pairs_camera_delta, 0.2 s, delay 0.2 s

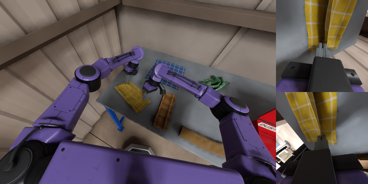R 46 39 652, -35 73 59, 70 -22 68, 2. L -79 -84 733, -34 74 58, -69 22 -69, 2. Base. Head 9 56. Camera 600, 0 -56 -83

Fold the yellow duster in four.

R: position x=+5 y=+4 z=+14 rotation rx=-0.8 ry=-1.1 rz=+0.7 grip=+1 | L: position x=+4 y=+5 z=+13 rotation rx=-0.5 ry=-0.6 rz=+1.0 grip=+1 | head pan=+0.0 tilt=-0.1
